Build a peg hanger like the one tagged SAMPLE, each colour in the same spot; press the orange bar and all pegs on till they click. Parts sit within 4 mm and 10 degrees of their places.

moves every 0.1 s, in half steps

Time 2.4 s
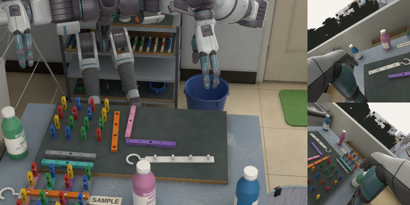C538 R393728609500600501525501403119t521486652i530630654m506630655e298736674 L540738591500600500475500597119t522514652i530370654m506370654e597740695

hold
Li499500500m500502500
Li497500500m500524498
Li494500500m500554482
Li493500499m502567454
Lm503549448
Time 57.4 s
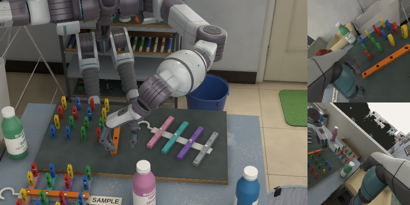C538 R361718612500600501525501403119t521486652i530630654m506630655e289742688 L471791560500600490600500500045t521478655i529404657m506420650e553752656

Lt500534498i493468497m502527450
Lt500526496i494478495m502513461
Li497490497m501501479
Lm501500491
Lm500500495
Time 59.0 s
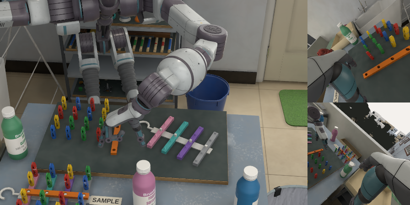C538 R362718611500600501525501403119t521486652i530630654m506630655e289742688 L471787560500600490600500503080t521511652i522374654m508446593e553751657

L499408504499480501500t500487501i500513501e513446510
L498390507499470501500t500488500i500512500e518432519
L498382510500458503500t500489500i500510500e524424524
L497380514500448503500t500489500i500510500e526414533
Re501504499 L495398518500442503500t500490499i500511495e529422536
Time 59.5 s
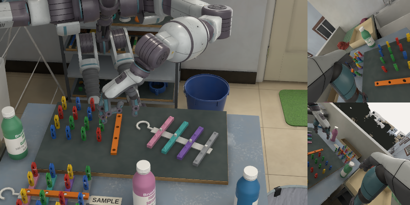C538 R362718612500600501525501403119t521486652i530630654m506630655e290743688 L471758563503600491592501539052t521492653i522393654m508446593e558732662

L495402518499438504500t501490493i501511489e525416540
L495416521499436504500t502489485i502510485e518408544
L497438523500436503500t502490482i502509486
L494448520500436503500t501493486i502509491
L494458520500436503500t501493493i502509496
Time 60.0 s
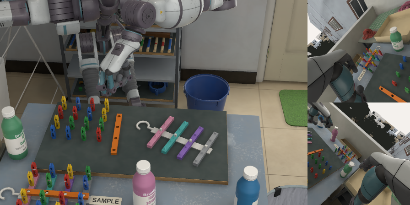C538 R361718612500600501525501403119t521486652i530630654m506630655e289742688 L470739569505600493553503585027t524476634i525411636m508446593e561709672

L495468521500436503500t500495498i501507499e488456517
L494476523500436503500t500494500e486484500
L494488523500436503500t500500502i500501500e480502486
L494498523499436501500t501498499i501505498m500500497e472498483
L494508520500436500500t500499499i500501500m500500499e465500478
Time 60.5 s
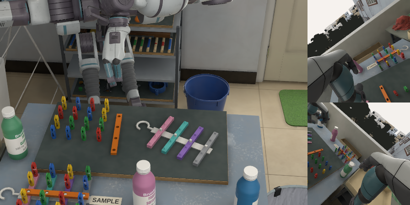C538 R362718612500600501525501403119t521486652i530630654m506630655e289742688 L469734575505600495495505600018t524471634i526418634m508446592e557703673

L493516521501436501500t500497499e459500475
L494528523501436501500t500495499i500502500m500500499
L494538523503436500500t500499500i500499500m500500501
L495548521503436500500i500499500e447488479
L494560520503434500500t500500501e445488481
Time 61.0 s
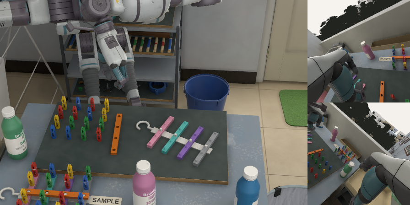C538 R362718612500600501525501403119t521486652i530630654m506630655e289742688 L467743581503600498438504579016t524468633i526417635m508446593e546702668

L494574520503434500500e448504475
L494586520503436500500e452522468
L495604518504438501500e455528468
L497616517504440501500e454522472
L498620516503448500500e461534471
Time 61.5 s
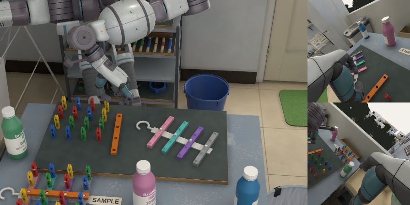C538 R362718612500600501525501403119t521486652i530630654m506630655e289742688 L466769586501600500405502532015t524467634i526417635m508446593e534706661

L497618511501456501500e461528474
L497614508501466501500e469530477
L500600506501474501500e481540477
L500582506501482501500e488544479
L501558501501488501500e495534486
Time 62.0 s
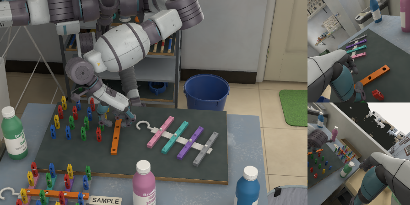C538 R362718612500600501525501403119t521486652i530630654m506630655e289742689 L466796588500600500400500506015t524467634i526417635m508446593e528716655

L500530500
hold
hold
hold
hold
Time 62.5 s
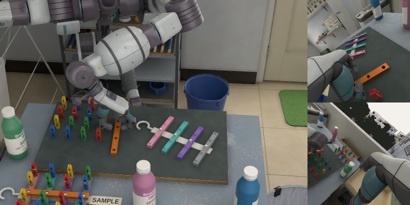C538 R361718612500600501525501403119t521486652i530630654m506630655e289742689 L466798588500600501400500505015t524467634i526417635m508446593e528718654

L500518500
L499534501
L499534501
L500520500
L500510500
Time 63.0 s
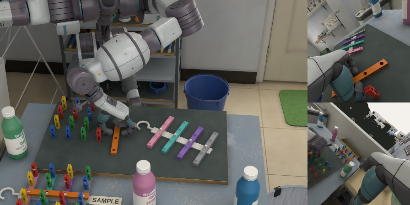C538 R362718611500600501525501403119t521486652i530630654m506630655e289742688 L466804588500600501400500505015t524467634i526417635m508446593e528722653

hold
Li500499501
hold
Lt500498500i500501501
Lt500495500i500504501
hold
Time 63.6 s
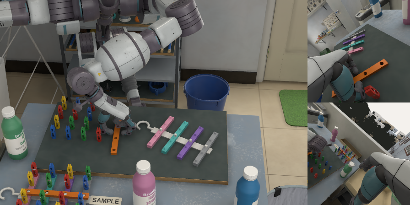C538 R362718612500600501525501403119t521486652i530630654m506630655e289742688 L466804588500600501400500505011t525464634i526419635m508446593e528722653

Li501505500
Lt500498500i501505500
Li501505500
Lt499503499i500505500
Lt500502499i499500500
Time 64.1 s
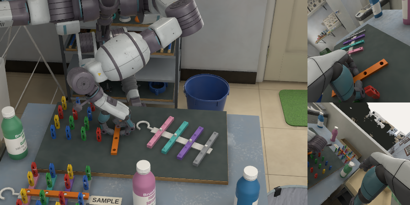C538 R362718612500600501525501403119t521486652i530630654m506630655e289742688 L466804588500600501400500505008t524463633i527425635m508446593e528722653

Lt500498499i500502499m500500498
Lt501494498i501504498m500501496
Lt501492497i502507497
Li501507497m500500496
Lt500493498i501507497m500500496
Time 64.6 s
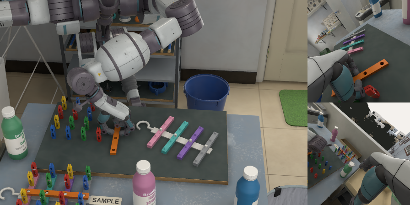C538 R361718612500600501525501403119t521486652i530630654m506630655e289742689 L466804588500600501400500505005t525461632i527426634m508446588e528722653

Lm500500496
Lm500500496
L500500500m500500496
L500492500i501508497m500500496
L503482500500504500500
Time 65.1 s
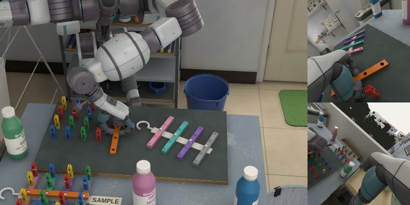C538 R361718612500600501525501403119t521486652i530630654m506630655e289742689 L466803588500600501400500505004t524461633i527426635m508446582e528722653

L520472497500520500500t501492498m500499497e524472516
L540468495500538500500e552464528
L558470491499554501500e579466538
L567480488499564501500t501492497m500499499e597478545
L569488488500566500500e602486551
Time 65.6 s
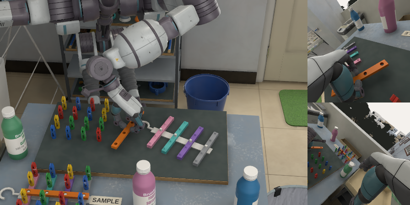C538 R362718612500600501525500403119t521486652i530630654m506630655e289742689 L479797585500600501412500548005t524461633i527426635m508445579e543714660

L569492488500568500500e604494555
L570492486499568501500e607502561
L571494487497568503500e608514565
L571498490499568504500e606522570
L571500490500566503500e599526571
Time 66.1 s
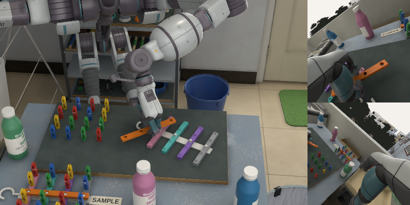C538 R362718612500600500525500403119t521486652i530630654m506630655e289742689 L497795582501600501459499591005t524461633i527426635m508445579e571715676

L572502488500566503500e592536569
L571502487500568503500e584542566
L568502487499566504500e571540562
L565502487499562504500
L564504488499558504500
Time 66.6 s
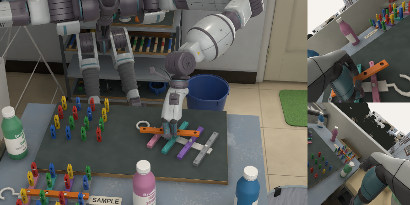C538 R362718612500600500525500403119t521486652i530630654m506630655e289742688 L515796579501600501519499598005t524461633i527426635m508445579e591725692

L561504488500556503500
L551508489500546503500
L537508492500536503500e514530509
L521506496500522503500
hold
